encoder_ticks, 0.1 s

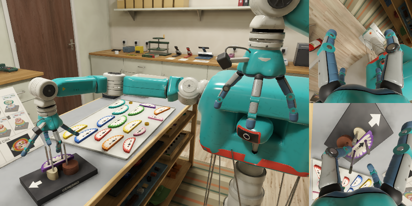R joints 47 88 -33 65 -91 98 -84, 433 -644 128, 0 0 -100, -28 -96 0, 56, tips 0 -35 123, 96 0 108, 0 34 123, -94 0 110. L joints 125 21 -62 58 -68 114 -17, 418 -19 377, 0 0 -100, 0 -100 0, 126, tips 0 73 123, 73 0 123, 0 -73 123, -73 0 123. Torso joints 335. Base. Camera 895 -16 550, -84 -41 -35, -44 90 1
2588,3044,1675,2791,1018,3168,1094,56,0,-35,123,96,0,108,0,34,123,-94,0,110,3475,2285,1343,2706,1278,3343,1851,126,0,73,123,73,0,123,0,-73,123,-73,0,123,335,0,0,2048

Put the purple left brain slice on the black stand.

2650,3050,1673,2769,1005,3225,1085,56,0,-35,123,97,0,109,0,34,123,-97,0,107,3475,2285,1343,2706,1278,3343,1850,126,0,73,123,73,0,123,0,-73,123,-73,0,123,335,0,0,2048
